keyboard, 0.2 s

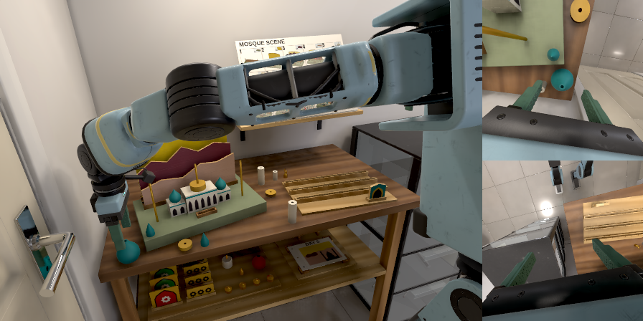R 544 234 865, 0 100 0, -96 0 -28, 110. L -310 436 569, 0 100 0, 20 0 -98, 76. Base. Camera 513, -2 41 91, 100 5 0

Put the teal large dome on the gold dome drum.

-
